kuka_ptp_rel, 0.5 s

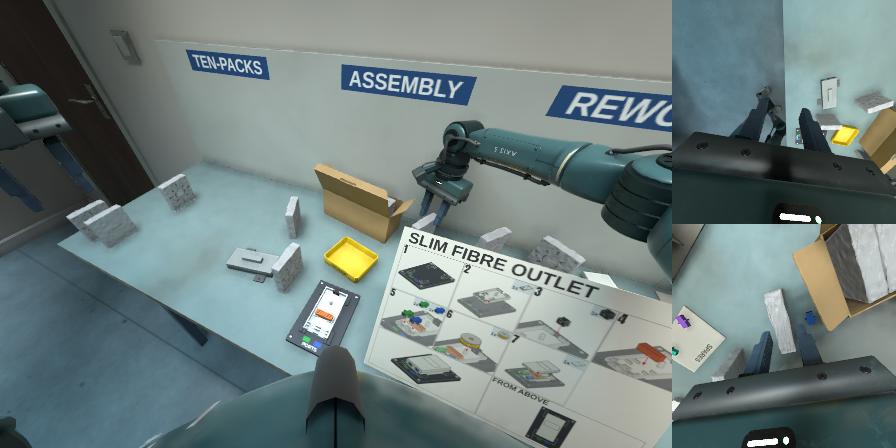R joints 90 30 -102 54 -78 81 -101, 597 -248 102, -5 8 -100, 82 57 0, 34. L joints 117 73 -91 103 -76 112 84, 391 382 326, 1 -1 -100, 77 -64 1, 45. Torso joints 441. Base. Head 0 43. Camera 112 0 524, 73 0 -68, 0 -100 0

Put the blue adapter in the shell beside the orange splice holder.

R: PTP_REL {A1 -1.58, A2 -0.48, A3 -0.13, A4 -0.88, A5 -0.39, A6 -1.41, A7 -0.43}
